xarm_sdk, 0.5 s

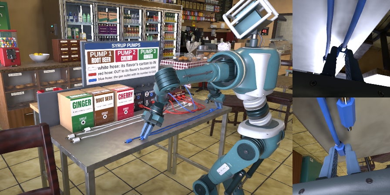R 321 -262 823, 1 -57 -82, 100 0 1, 16. L 313 473 822, 1 57 -82, -100 -1 -2, 16. Base. Camera -480 1197 1326, 71 -65 -27, -68 -74 2
right.set_servo_cartesian([320.6, -261.6, 823.1, 179.4, 34.9, 89.9])
right.set_gripper_position(127)
left.set_servo_cartesian([313.0, 473.3, 822.1, -178.8, 34.7, -88.6])
left.set_gripper_position(127)
base.move(0.0, 0.0, 0.0)

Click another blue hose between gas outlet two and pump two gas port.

right.set_servo_cartesian([326.6, -249.5, 925.2, 179.6, 35.0, 91.9])
right.set_gripper_position(3)
left.set_servo_cartesian([318.0, 461.3, 925.3, -179.0, 34.7, -91.0])
left.set_gripper_position(3)
